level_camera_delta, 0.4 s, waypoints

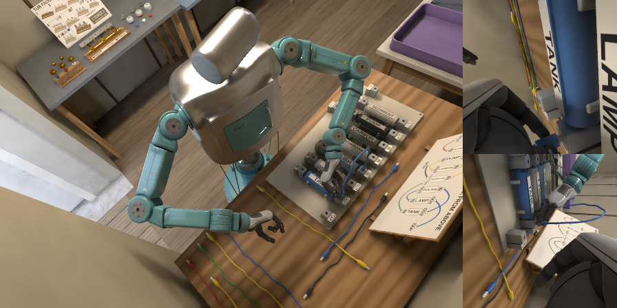R -34 963 185, 48 71 -52, 73 0 68, 18, tips 15 24 124, 15 71 126, 7 44 74. L 220 1061 353, 49 53 -69, 82 0 58, 3, tips 15 -35 124, 16 -60 125, 7 -45 62. Base. Camera 1147, -18 87 47, 98 20 0

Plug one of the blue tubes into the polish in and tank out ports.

R500500500t500500500i500501500m500500500 L501502500501500500497t501496499i500504499m500500500 B500500500
